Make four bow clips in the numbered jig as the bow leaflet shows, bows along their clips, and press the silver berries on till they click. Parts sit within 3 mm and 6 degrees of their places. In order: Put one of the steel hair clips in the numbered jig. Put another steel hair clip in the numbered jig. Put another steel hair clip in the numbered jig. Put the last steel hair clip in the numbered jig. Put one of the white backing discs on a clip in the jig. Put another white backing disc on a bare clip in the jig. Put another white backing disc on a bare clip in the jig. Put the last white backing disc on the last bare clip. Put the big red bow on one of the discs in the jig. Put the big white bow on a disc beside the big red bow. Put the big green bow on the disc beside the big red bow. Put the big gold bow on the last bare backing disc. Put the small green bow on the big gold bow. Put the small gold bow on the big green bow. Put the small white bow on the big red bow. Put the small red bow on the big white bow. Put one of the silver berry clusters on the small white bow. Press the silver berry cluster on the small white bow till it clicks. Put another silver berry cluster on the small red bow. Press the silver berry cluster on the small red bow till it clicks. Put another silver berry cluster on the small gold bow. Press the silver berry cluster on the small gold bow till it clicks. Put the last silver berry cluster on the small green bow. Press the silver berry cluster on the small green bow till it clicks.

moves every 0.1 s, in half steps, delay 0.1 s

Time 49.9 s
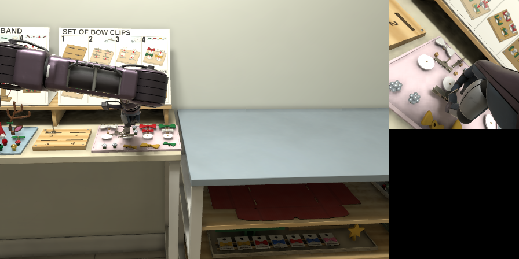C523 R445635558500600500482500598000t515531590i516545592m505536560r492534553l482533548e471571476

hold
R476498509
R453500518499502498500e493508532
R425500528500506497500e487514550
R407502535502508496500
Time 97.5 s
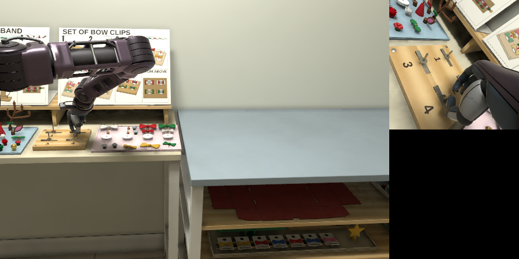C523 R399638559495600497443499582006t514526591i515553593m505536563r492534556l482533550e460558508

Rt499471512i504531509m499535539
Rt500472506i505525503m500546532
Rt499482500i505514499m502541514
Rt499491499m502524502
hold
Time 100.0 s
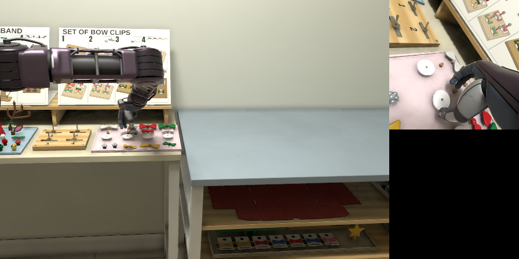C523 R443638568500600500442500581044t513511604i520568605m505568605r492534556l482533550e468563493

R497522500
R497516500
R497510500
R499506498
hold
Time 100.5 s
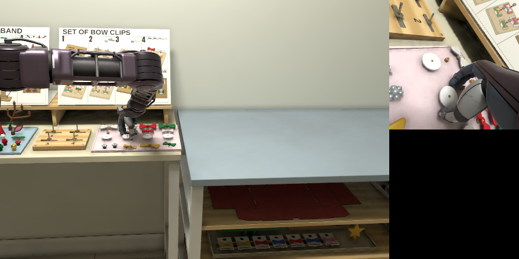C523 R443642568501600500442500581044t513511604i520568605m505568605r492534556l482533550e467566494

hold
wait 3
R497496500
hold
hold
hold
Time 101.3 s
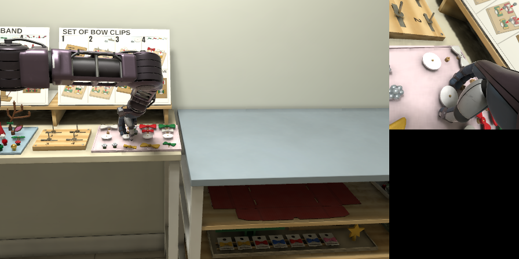C523 R443642568501600500442500581044t513511604i520568605m505568605r492534556l482533550e467565494

Rt500505500i500495500m500496500
hold
Rt500505500i500495500m500496500
Rt500504500i500495500m500496500
Rt500499500i500495500m500496500
Ri500497500m500496501
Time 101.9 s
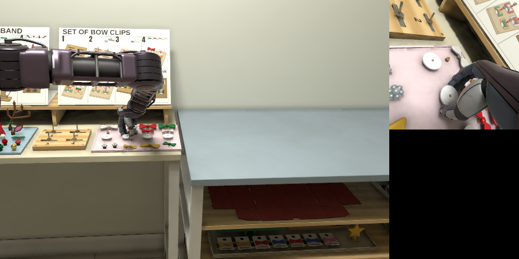C523 R443642568501600500442500581033t513515604i520561606m505562605r491534556l482533550e467565494

Ri500500499m500496501
Ri500501500m500495500
Rt500504500i500497500m500499499
Rt500506500i500496500m500499499r500500498l501500498
R499492498
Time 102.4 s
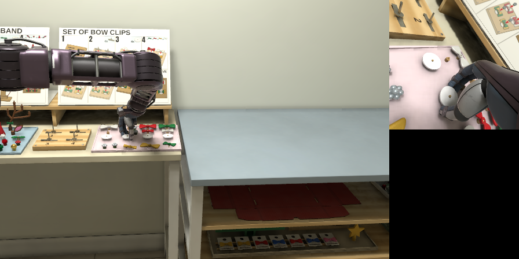C523 R443642568501600500442500581032t513514605i520560606m505560605r492534555l482533550e467565494

R499480498i500497499m500497499r500500497
R499470498l500500498
R499466498r500500498
R497472500r500501498
R497484500
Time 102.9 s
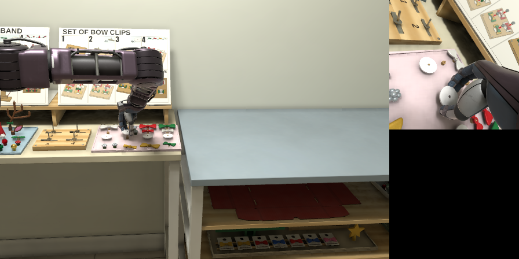C523 R443636568501600500442500581032t512515605i520559605m505559605r492534552l482533547e468562493

hold
hold
hold
R472496494500502500500
R444494489500504500500
R412488484500508500500e496466514
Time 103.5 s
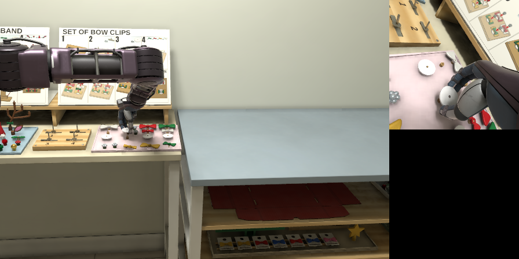C523 R440636568501600500442500582032t512515605i520559605m505559605r492535551l482533547e468560493

R395486480499512498500e496484517
R383486477499514498500
R383486477499516498500
R383484480502516499500
R384486482502516499500
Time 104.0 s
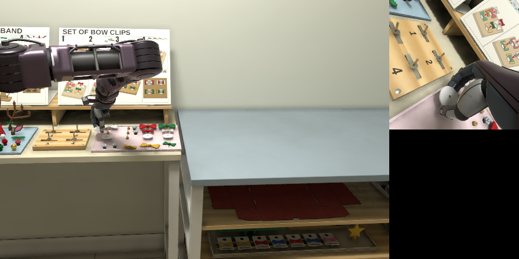C523 R414632562502600499451502587032t512515605i520559605m506559605r492535551l482533547e465561499

R383486480500516500500
R385486480500516500500
R393486480500514500500
R405488482500510500500
R427496487500506500500t501505499i499497500m500498500l500501499
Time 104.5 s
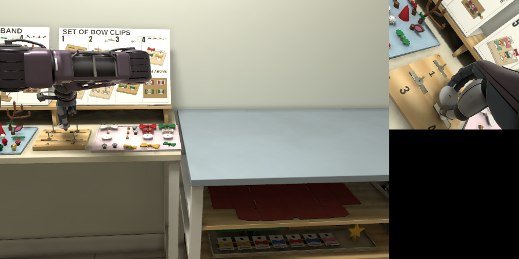C523 R387629557502600499463502593032t512515605i520559605m506559605r492535551l482533547e455569514

R451502491500504500500e467504535
R472502494e479494522
hold
hold
R499500498
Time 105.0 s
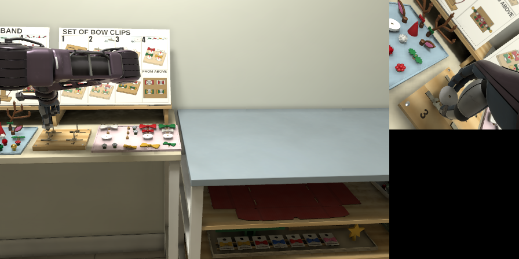C523 R378629556502600499465502594032t513515604i520559606m506559605r492535551l482534546e450569519

hold
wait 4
R499508498503500503500
R499516498505500503500
R499522496505500503500
R499520498504500505500
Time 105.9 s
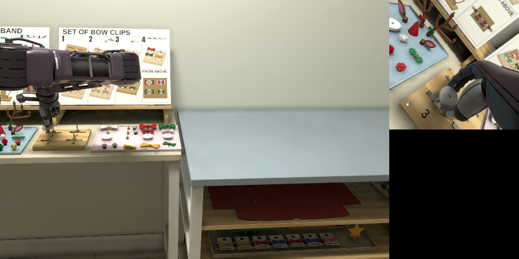C523 R378631555501600501465499594032t513515604i520559606m506559605r492535551l482534546e451572517

R497514500
R498510501
R498508501
R498508501
hold
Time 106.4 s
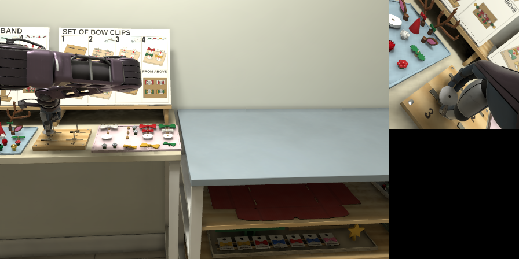C523 R378635556499600502465498594032t513515604i520559606m506559605r492535551l482534546e451575516

R497504500
hold
hold
hold
R499510498
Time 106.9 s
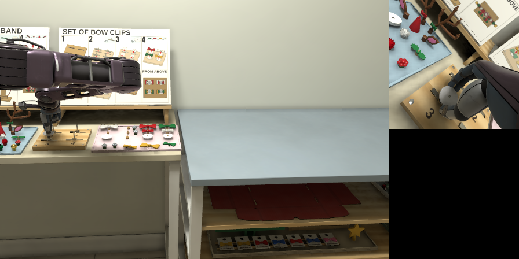C523 R378635556499600502465498594032t513515604i520559606m506559605r492535551l482534546e451575516

R499522498
R499526498
R497522500
hold
hold
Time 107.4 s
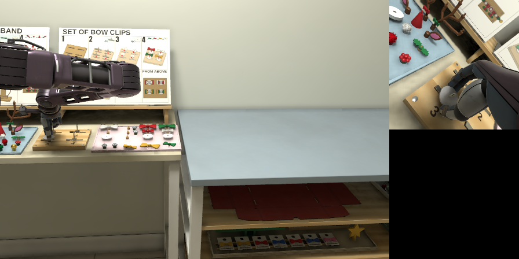C523 R378640556499600502465498594032t513515604i520559606m506559605r492535551l482534546e450579515

R499500498
hold
hold
Rt500503500i500498500m500499500
Rt500499500i500499500m500499500
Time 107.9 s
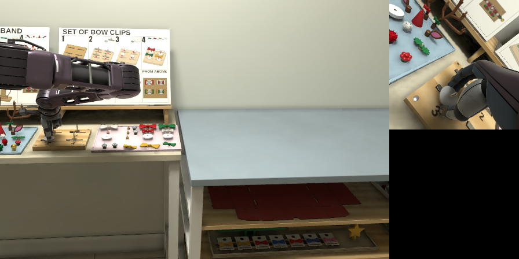C523 R378640556499600502465498594032t513515604i520559606m506559606r492535551l482534546e450579515

Rt500498500i500502500m500502500
Rt500496500i500505500m500505500
Rt500496500i500505500m500505500
Rt500498500i500506500m500506500r500500501l500500501
Rt500501500r500500502
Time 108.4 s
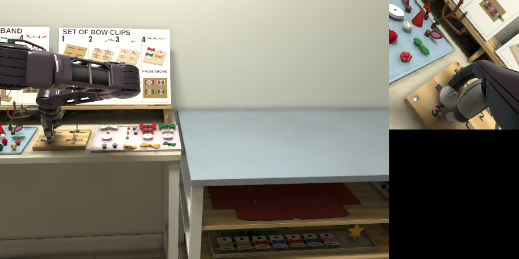C523 R378640556499600502465498594042t513510605i520565606m506565606r492535551l482534546e450579515

Ri500502500m500502500l500500501
Rr500500502l500500501
Rl500500501
Rr500500502l500500501
Rl500500501
hold
R500498500t500499500i500501500m500501500r500499501
R514488504
R532478507500498500500l501499502e523466487
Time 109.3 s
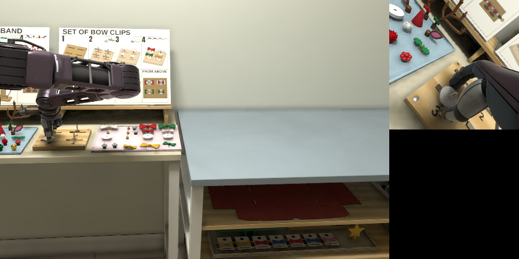C523 R379640556499600502465498594043t513511605i520567606m506567606r492534555l481534549e451578515

R560480513500494500500
R585488518499490498500l501499501
R600496521499488498500
R602496523499488498500
R604498523499488498500e529442463
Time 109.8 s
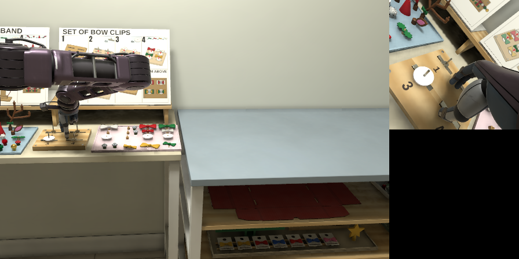C523 R397637560499600501458498591044t513511605i520568606m506568606r492534556l482533550e461567505

R602496523499488498500e521440472
R593496522499490498500e513448481
R582496518499492498500
R567496515499494498500e507484486
R547498510499496498500
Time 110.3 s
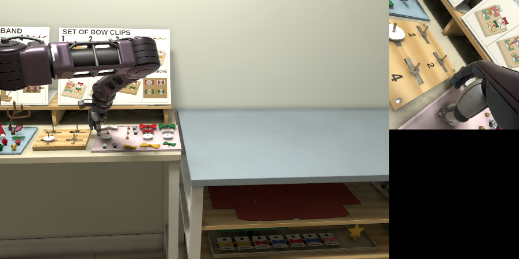C523 R420636565500600501451499587044t513511605i520568606m506568606r492534556l482533550e465556500

R525498505
Re503504495
hold
hold
hold
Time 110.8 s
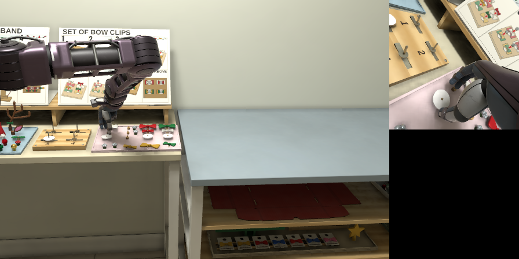C523 R425636567500600500449500586044t513511605i520568606m506568606r492534556l482533550e465557498

hold
hold
R496500498
hold
hold
R499500498
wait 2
R497512500500498500500
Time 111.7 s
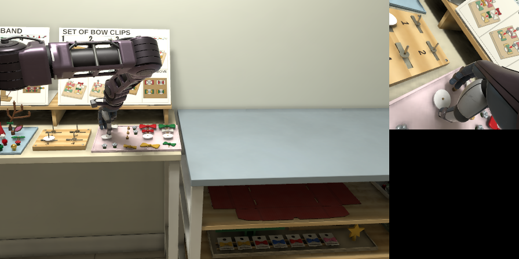C523 R425636566500600500450500586044t513511605i520568606m506568606r492534556l482533550e466557498

R497524500e500528497
R497528500
R499522498
R497514500
R496512498
